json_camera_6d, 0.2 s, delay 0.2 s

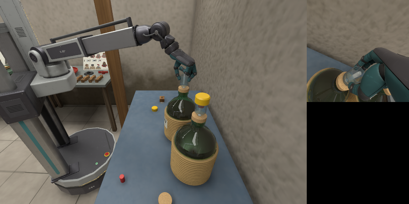R 147 -113 644, 4 85 53, 95 13 -29, 31, tips 16 23 122, 23 71 123, 6 69 123, -8 29 64, -17 31 57. Base. Camera 623, -3 -84 -54
{"arm": {"position": [0.147, -0.113, 0.644], "rotation": [0.315, -0.515, 0.797, 0.948, 0.133, -0.289], "gripper": 0.031, "thumb": [0.016, 0.023, 0.122], "index": [0.023, 0.071, 0.123], "middle": [0.006, 0.069, 0.123], "ring": [-0.008, 0.029, 0.064], "little": [-0.017, 0.031, 0.057]}, "base": [0.000, 0.000, 0.000]}

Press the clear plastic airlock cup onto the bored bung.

{"arm": {"position": [0.147, -0.103, 0.651], "rotation": [0.315, -0.515, 0.797, 0.948, 0.132, -0.290], "gripper": 0.017, "thumb": [0.019, 0.056, 0.109], "index": [0.021, 0.052, 0.118], "middle": [0.006, 0.054, 0.117], "ring": [-0.008, 0.029, 0.063], "little": [-0.016, 0.031, 0.058]}, "base": [0.000, 0.000, 0.000]}
